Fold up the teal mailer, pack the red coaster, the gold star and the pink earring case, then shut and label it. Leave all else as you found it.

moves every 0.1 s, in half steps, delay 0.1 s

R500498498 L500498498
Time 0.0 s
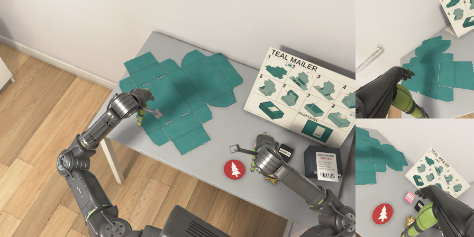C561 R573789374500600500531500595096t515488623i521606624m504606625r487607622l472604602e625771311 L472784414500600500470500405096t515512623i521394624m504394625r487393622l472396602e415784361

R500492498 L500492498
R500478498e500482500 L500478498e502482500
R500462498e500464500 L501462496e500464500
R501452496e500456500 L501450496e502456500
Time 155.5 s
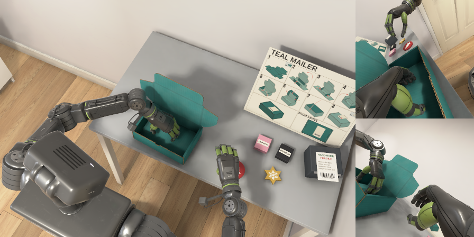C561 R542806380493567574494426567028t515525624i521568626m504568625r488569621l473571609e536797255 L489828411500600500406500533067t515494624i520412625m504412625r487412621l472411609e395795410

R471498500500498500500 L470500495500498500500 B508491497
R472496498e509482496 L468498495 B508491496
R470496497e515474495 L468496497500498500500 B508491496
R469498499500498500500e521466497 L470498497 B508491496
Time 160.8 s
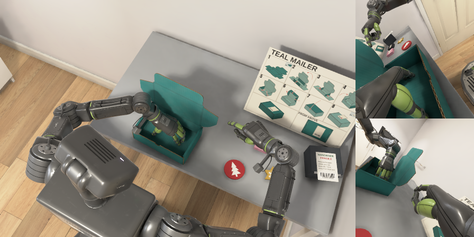C561 R565805401473589536445455570000t533578595i529610621m506540564r490538559l478537555e569790300 L493832410501600500406501534096t515512623i520399626m504394625r487393621l472396602e398799414

R448512546496478499500
R438512527500482500500 Li501494498
R443508499500488500500 Lt500499500
R450506466500498500500 Li501493498m499498502
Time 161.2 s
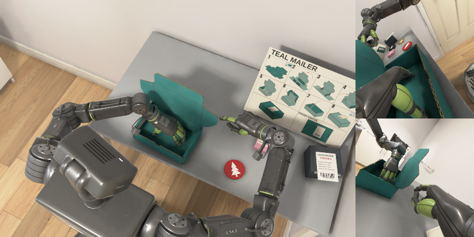C561 R557807408469591529434458562000t533578595i529610621m506540564r490538559l478537555e567791313 L493833410503600500406503534096t515513623i521398625m505395624r487393621l472396602e397800413

R456500443502506500500e510506420 L495520497i500497499m498497502
R451500437500514500500 Li499500500
R442500448500520500500 Li500502501
R431498468500524500500
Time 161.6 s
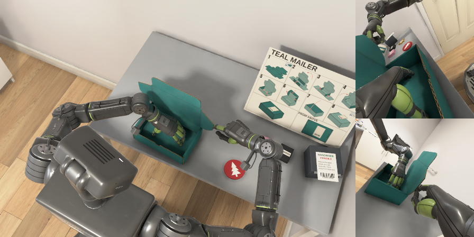C561 R547808398471591530436458565000t533578595i528610622m506540564r490538559l478537555e568793299 L493832410503600500406503534096t515513622i521393624m504395625r487393621l472396602e397800413

R423496486500526500500 Lt500498501m498496501
R428496502500530500500i503503499
R438498512500532502500i504504498 Lm498495501
R447496525502532502500i504505498 Lt501498500
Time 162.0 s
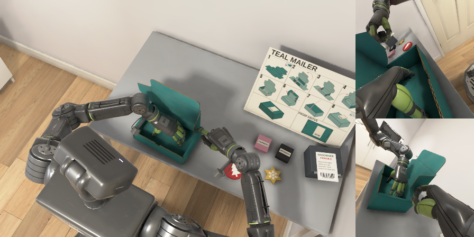C561 R532808394479591535451459577000t533578595i527607622m506540564r490538559l478537555e568791288 L493832409504600500406503534096t515513623i521394624m504395625r487393621l472396602e397800413

R454496541502532500500
R472496561502528500500 Lm499495500
R488496571500524500500i502504498
R499498549i501504498 Lt501498501
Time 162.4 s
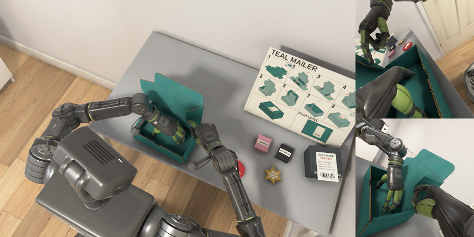C561 R523807402486591540471458586000t533578595i530609622m506540564r490538559l478537555e564798296 L493832409504600500406503534096t515512622i521394624m504394625r487393621l472396602e397800413

R502500519500506498500 Lt501497501
Ri499503499
R502498500500500500500i498502500 Lt501496501
Ri498502500 Lm499496501
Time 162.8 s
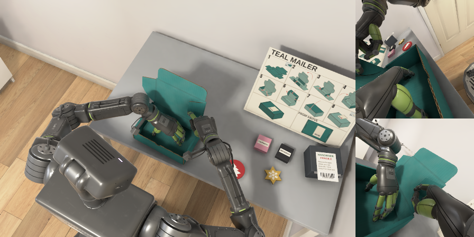C561 R522807408489591541476458587000t533578595i531611620m506540564r490538559l478537555e562801303 L493832410503600500406503534096t515511623i521394624m504394625r487393621l472396602e397800413

Ri497501500
hold
Lt502497500
hold
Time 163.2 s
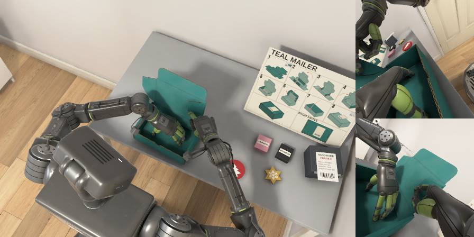C561 R522807408489591541475458587000t533578595i530611621m506540564r490538559l478537555e562801303 L492832410503600500406503534096t515511623i521394624m504393625r487393621l472396602e397800413

Ri497501500
Ri497500500 Lt502496501
hold
Lm499497500
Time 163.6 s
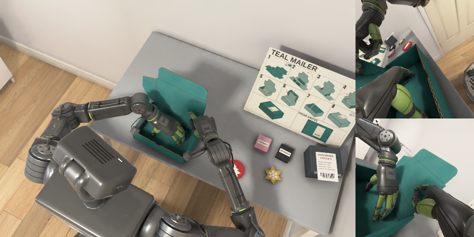C561 R522807408489591541475458587000t533578595i528611621m506540564r490538559l478537555e562801303 L492832410503600500406503534096t515511622i521394624m504393626r487393621l472396602e397800414

hold
R502502500
Lm499497500
Ri499499500
Lm499498500
hold
R503500497i499500501 Lm499498501
R504500474500494500500i499499501
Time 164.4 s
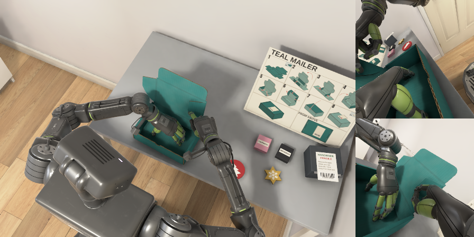C561 R523807408489591541476458587000t533578595i528610621m506540564r490538559l478537555e562801303 L492832410503600500406502534096t515511622i521394624m504393624r487393621l472396602e397800414

R507500450500488500500i499500501
R518502440500488500500
R527502443500486502500i500501499
R544502453498486502500 Lm498499502
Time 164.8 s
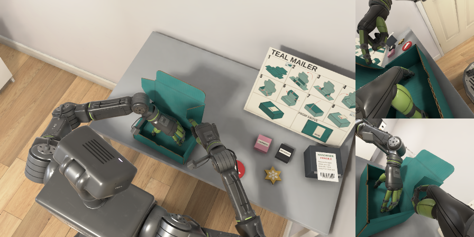C561 R524807399487591540470458585000t533578595i528610622m506540564r490538559l478537555e565796292 L492832410503600500406502534096t515511622i521394624m504393625r487393621l472396602e397800414

R551500465498488500500i501500499
R535500481500492500500
R513500495i501500500 Lt501496501
hold
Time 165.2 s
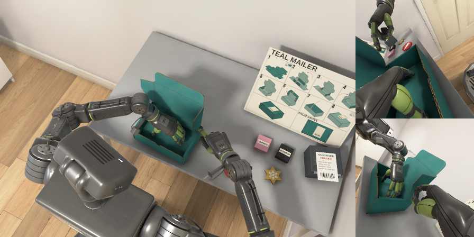C561 R533807391483591539462458582000t533578595i528610621m506540564r490538559l478537555e569786281 L493832410503600500406503534096t515511623i521394624m504394626r487393621l472396602e397800414

hold
hold
hold
R502502502 Lm499498500
R503504503
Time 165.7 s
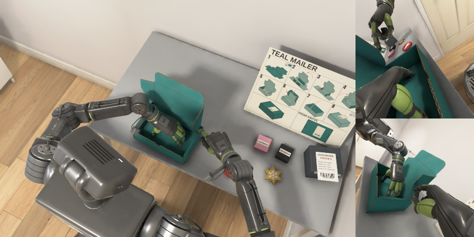C561 R533807391483591539462458582000t533578595i529610621m506540564r490538559l478537555e569786281 L493832410503600500406503534096t515511623i521394624m504394626r487393621l472396602e397800413

hold
hold
hold
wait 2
L494486499
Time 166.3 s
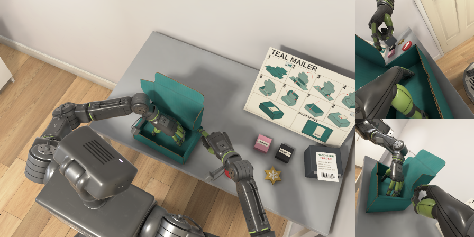C561 R533808391483591539462458582000t533578595i529610621m506540564r490538559l478537555e569786281 L493832410503600500406503534096t515511623i521394624m504393625r487393621l472396602e397800414

L488452499
R500498500 L476416505t500502500m501501500
R496496491498500500500 L457404507t499504500m501502500
R476490460491506496500 L442406509t499504500
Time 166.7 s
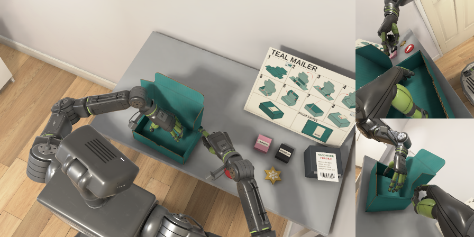C561 R534808391483591538463458583000t533578595i529610621m506540564r490538559l478537555e569786281 L489820410500600500406500534096t516509623i521394624m503392626r487393621l472396602e396795416

R454488432483510492500 L433418515t499502500
R430492449478514491500 L418444526
R415498487473516492500 L407468538
R410502525475516492500 L401482545
